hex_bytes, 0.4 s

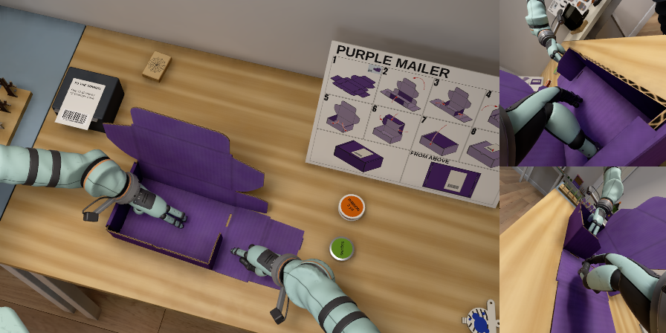R -2 1329 349, -11 99 11, -72 -16 68, 0, tips 28 66 79, 24 92 102, 5 34 54. L -207 1333 456, 5 100 7, -95 3 30, 81, tips 13 10 103, 18 -89 104, 3 -89 106. Base. Camera 1346, -1 92 39, 100 1 0

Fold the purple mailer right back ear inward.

5C96BD7F87F77F57C4FFF8008008008008008008008008008008008008008008001DB800800800800800800800800800800800800
